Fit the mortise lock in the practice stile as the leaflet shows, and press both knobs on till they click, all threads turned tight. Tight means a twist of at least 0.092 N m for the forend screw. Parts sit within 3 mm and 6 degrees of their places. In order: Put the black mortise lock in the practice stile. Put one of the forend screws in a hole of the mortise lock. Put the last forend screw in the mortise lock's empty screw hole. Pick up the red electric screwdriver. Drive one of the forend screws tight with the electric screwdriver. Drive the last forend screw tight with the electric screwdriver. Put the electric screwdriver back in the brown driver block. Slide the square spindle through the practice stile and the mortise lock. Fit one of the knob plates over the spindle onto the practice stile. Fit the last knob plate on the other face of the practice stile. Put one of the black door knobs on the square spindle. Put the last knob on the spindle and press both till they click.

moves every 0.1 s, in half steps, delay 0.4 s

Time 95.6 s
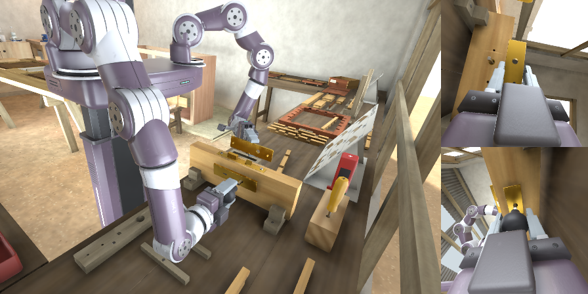C528 R516603383557499582501600500049e465539350 L535589419518502402500400498041e539521478

hold
hold
L496498498
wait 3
L498520499498500499500
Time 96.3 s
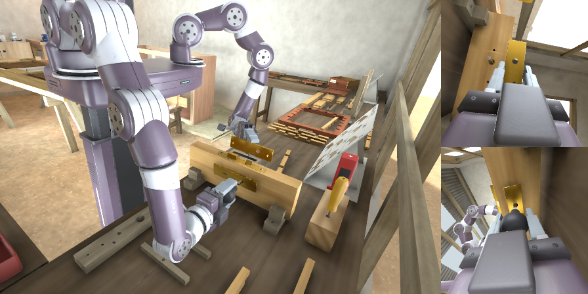C528 R516603382557499582501600500049e465539350 L535589419518502402500400498041e539521478

L497542497
L495560496498500499500
L496564494498500499500
L493550490
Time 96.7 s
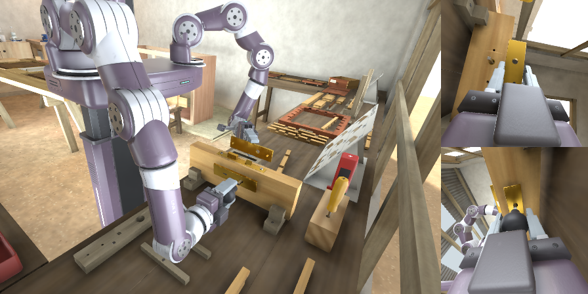C528 R516603382557499582501600500049e465539350 L535589418518502402500400498041e539521477

L488530483
L481512478
L479502475
L480498477
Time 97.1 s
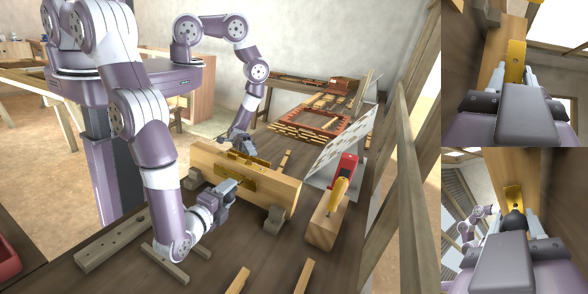C528 R516603382558500582501600500049e465539350 L534602417517499402499400501041e536533476

L483496479
L486496483
L485498484
hold
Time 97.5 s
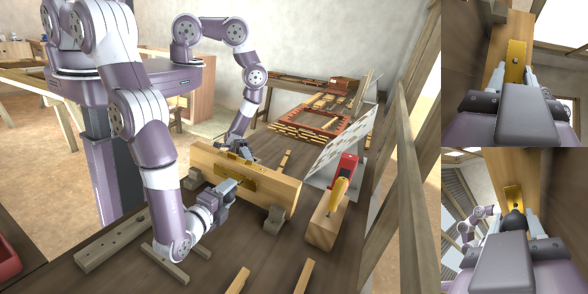C528 R516603382557499582501600500049e465539350 L531604412518500402499400500041e534537471

L493498497500500500517
hold
hold
hold
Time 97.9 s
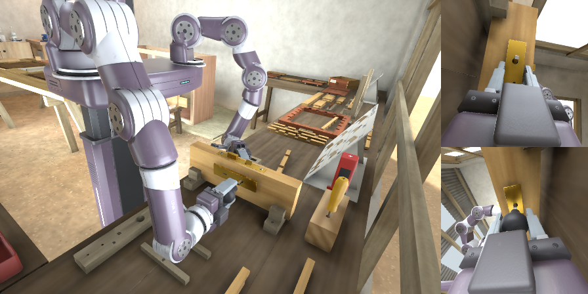C528 R516603383557499582501600500049e465539350 L529604409518500402499400500041e534538465

L496500498
L499488513
L503470528499502502514
L501440531500504509500
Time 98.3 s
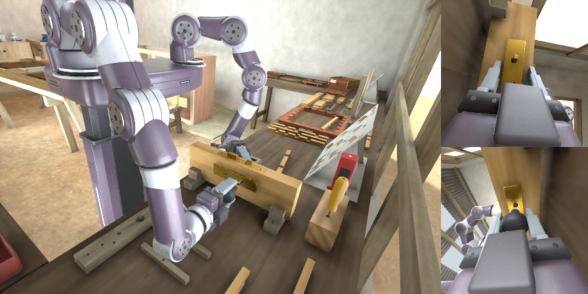C528 R516603383557500582501600500049e465539350 L529604409519500402499400500057e533537465

L495414520505508518500
L487398505508512526500
L480392491509514528500
L469392481510514531500
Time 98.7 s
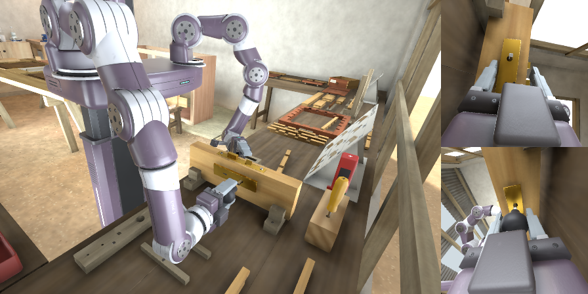C528 R516603382557499582501600500049e465539350 L529600413518500402501400500072e535535469

L463396476512514532500
L457406474511512534500
L454414470513512535500
L449426468515512534500
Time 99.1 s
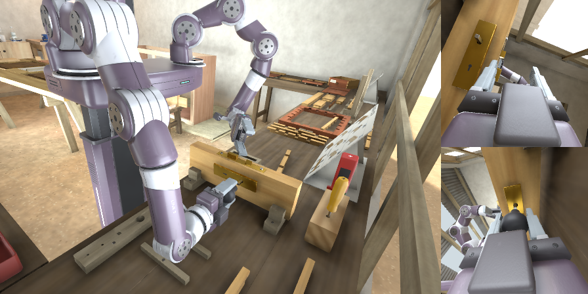C528 R516603382557499582501600500049e465539350 L527580413510510401519402492072e540512471

L443438465518512533500
L438452463518510533500
L436464462518508533500
L435478463521508532500
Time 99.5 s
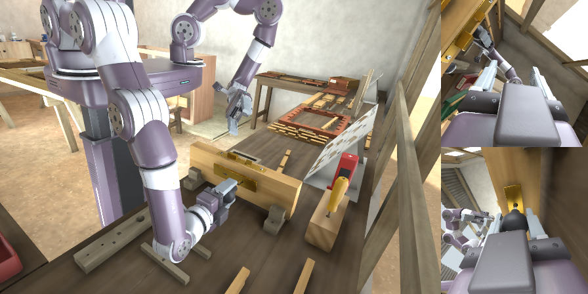C528 R516603382557499582501600500049e465539350 L518561407498521402541411480072e537486463

L433492464523506531500
L432508466524506529500
L431522468524504529500
L432540471527504528500
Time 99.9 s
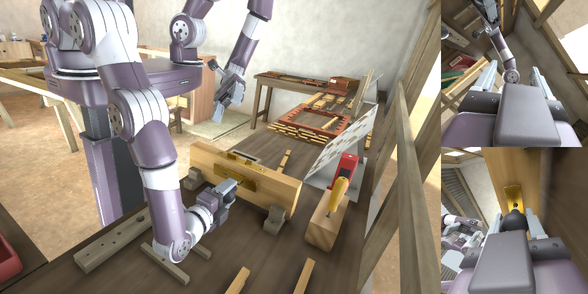C528 R516603382557499582501600500049e465539350 L506552399486533407559427466072e528467450

L432556475528502526500
L437574480531500523500
L441588486529500522500
L448598494528498520500
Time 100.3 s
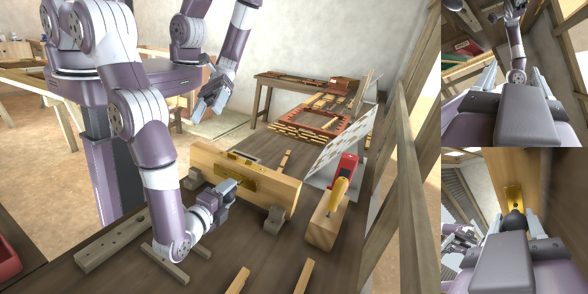C528 R516603382557499582501600500049e465539350 L492555392475545414571448452072e517461436

L454606499527498517500
L463610505526498514500
L467610509524496511500
L474606514523496508500
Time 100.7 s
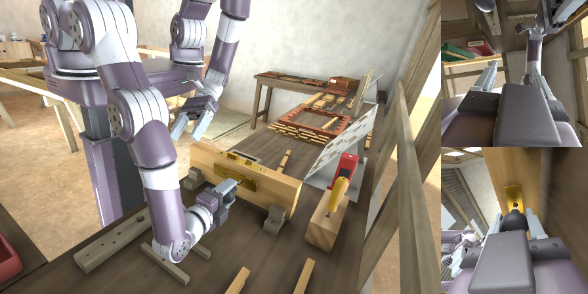C528 R516603382558499582501600500049e465539350 L479572387466557425578473443072e508469420

L480598515519496507500
L487578514514498504500
L490552511510498502500
L496526509
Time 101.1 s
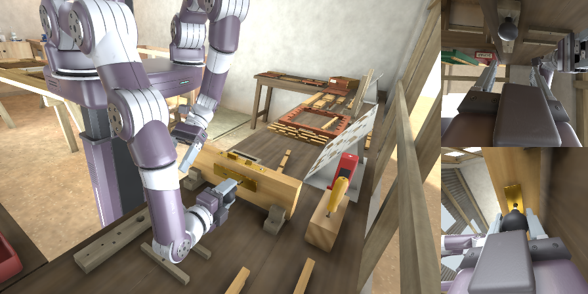C528 R516603382558499582501600500049e465539350 L471594388461566436581491442072e503488409

hold
hold
L499498502
hold
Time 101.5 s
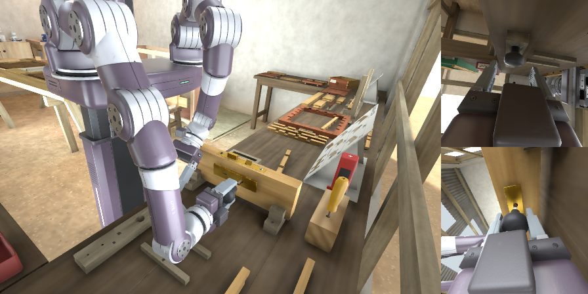C528 R516603382557499582501600500049e465539350 L469609390460570442582500443072e500502405

hold
L492510490
L483524479
L478532472502500501500
L478534472
L479530473
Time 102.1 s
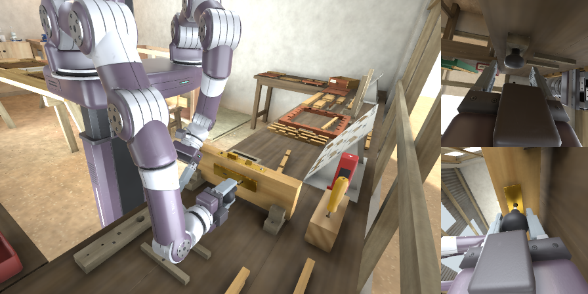C528 R516603382557499582501600500049e465539350 L469610390460571442582500443072e500503405

L483526479
L490514489
hold
hold
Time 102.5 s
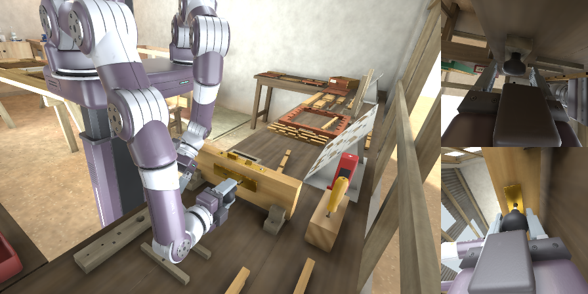C528 R516603382557499582501600500049e465539350 L465616384459571442582501443072e493508402

L501498503498500499460
L501498503498500499460
L499498502500500500460
L499498502500500500490
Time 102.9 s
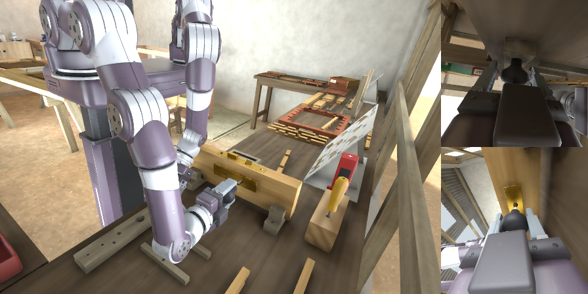C528 R516603382557499582501600500049e465539350 L462620381460571442582500443072e489511401

L499496502499500502490
L500478504499500502490
L501456503498502499500
L502440501494508495500
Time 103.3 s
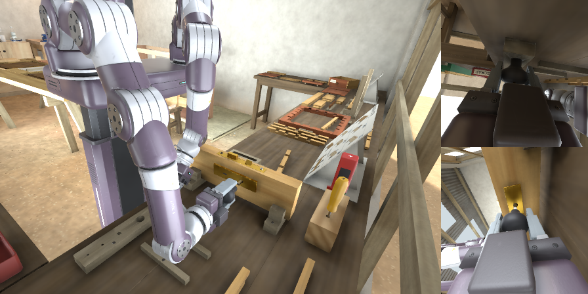C528 R516603382557499582501600500049e465539350 L463620381460571442582500443050e489511401

L504434502489514490500
L507434503484522486500
L509438504481526484500
L511442505480528482500
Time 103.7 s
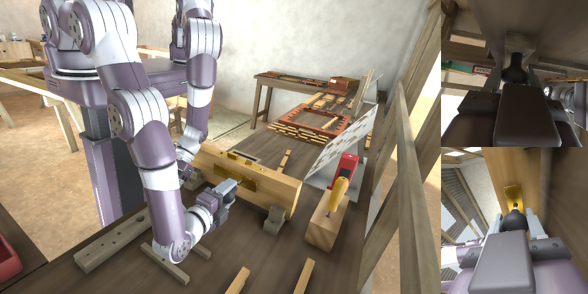C528 R516603382557499582501600500049e465539350 L463615381459571442582500443050e490507401

L515444507480528482500
L518448508480528482500
L520450509478526481500
L524454511478526481500
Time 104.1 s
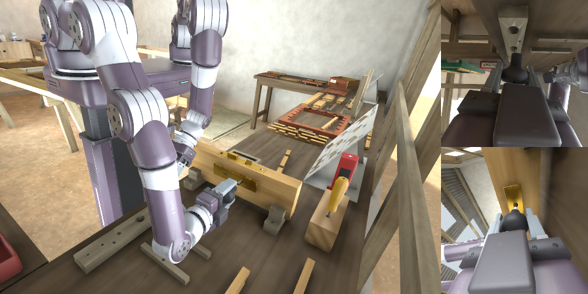C528 R516603382557499582501600500049e465539350 L464602382458568441572486432050e493495403

L525456512479526479500
L527460513479526479500
L529462513479526479500
L531464514479524479500
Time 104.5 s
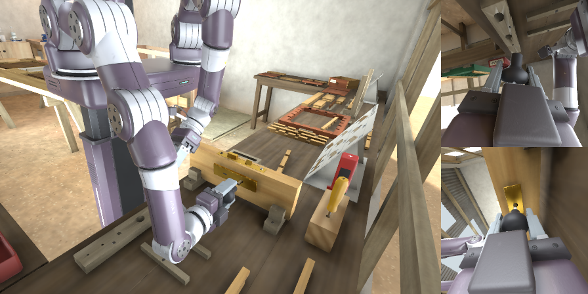C528 R516603382557499582501600500049e465539350 L468591383455566439555467423050e499485407

L533466515479524479500
L534470518480524477500
L535474519480524477500
L535476519480524477500
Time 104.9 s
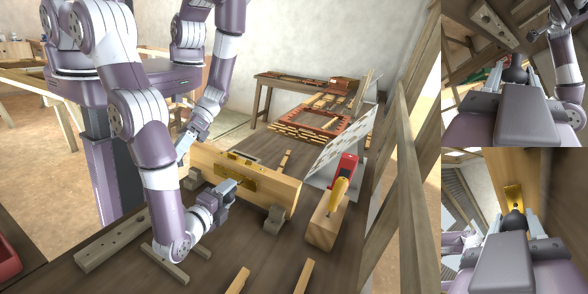C528 R516603382557499582501600500049e465539350 L474583385453563438533448421050e506478414

L538476518480524477500
L538480518480524476500
L539484520480524476500
L539484520480524476500
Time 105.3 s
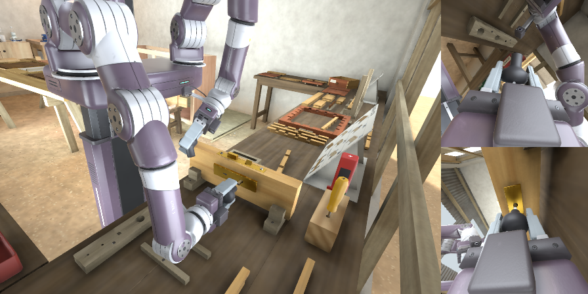C528 R516603382557499582501600500049e465539350 L481577388452561437510433427050e512472421

L541486521480524476500
L542490519480522476500
L542492519480522476500
L541494521481522474500
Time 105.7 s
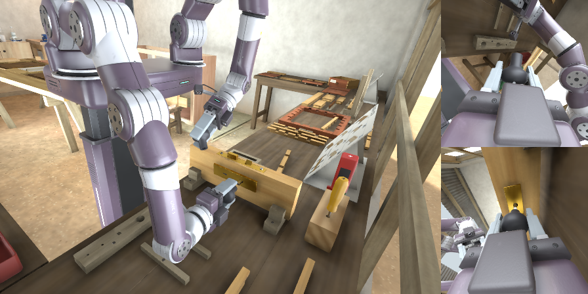C528 R516603382557499582501600500049e465539350 L490573392451560437485423438050e518469429

L541496521481524474500
L541498521483524475500
L541502521483522475500
L540504523483522475500
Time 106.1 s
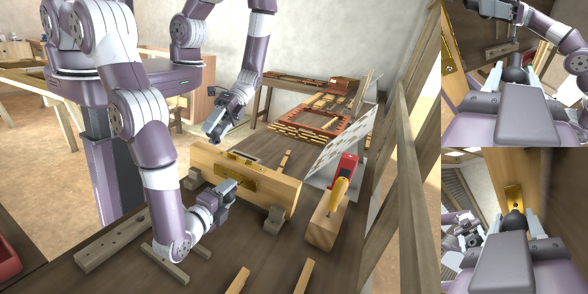C528 R516603382557499582501600500049e465539350 L499570396451560436462420454050e523467436

L540506523481524474500
L541508521482524472500
L541510521484522473500
L540512523484522473500
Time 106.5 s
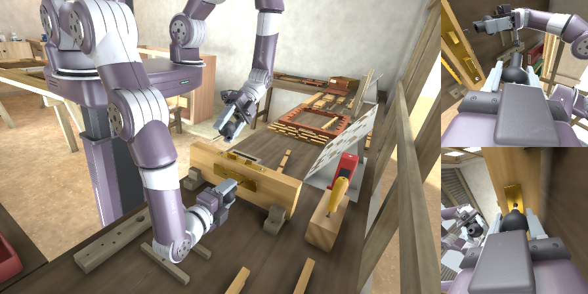C528 R516603382557499582501600500049e465539350 L508570400452561437441424473050e527467442

L538514522484524473500
L539516520486524474500
L537518519486522474500
L535520520485522471500
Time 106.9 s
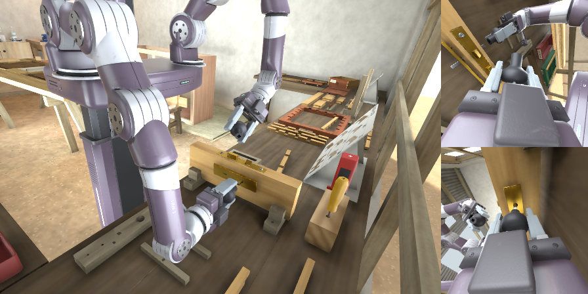C528 R516603382557499582501600500049e465539350 L517572405453562437424435494050e531469447

L534524522485524471500
L535526520487524472500
L533528520488524473500
L531528519488524473500
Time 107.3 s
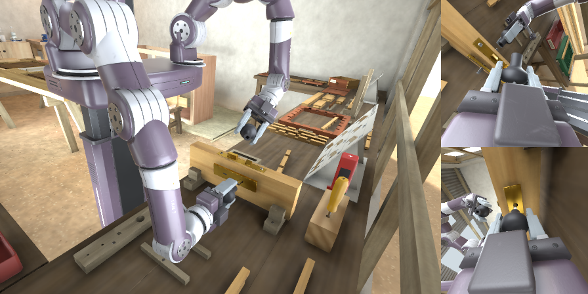C528 R516603382557499582501600500049e465539350 L525576409454564438414451514050e535472451

L529530518487524472500
L527532517488524473500
L526532516490524473500
L520528514492520479500
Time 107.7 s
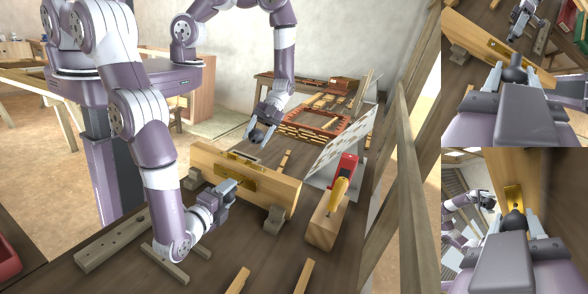C528 R516603382557499582501600500049e465539350 L533582413456566440410471534050e538477454

L514520509494514484500
L505508504
L499500502499502497500
hold
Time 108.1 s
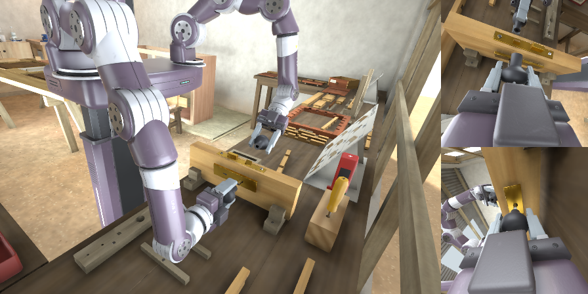C528 R516603382557499582501600500049e465539350 L539589417458570442415492552050e541483456

L497498501
hold
hold
L499516502
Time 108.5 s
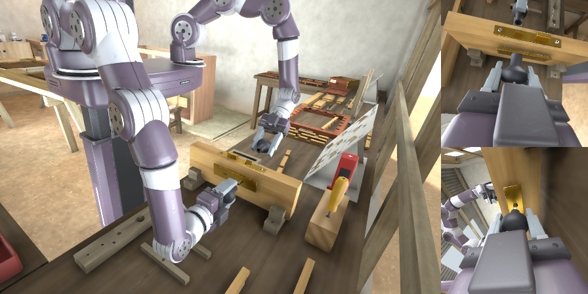C528 R516603382557499582501600500049e465539350 L541591418459571443418500558050e542485457

L499536502
L499556502
R499498502 L501564503499498497500
R504500511 L501558503
R507500519 L499546502
R509498519501500503500 L495526496e494530495
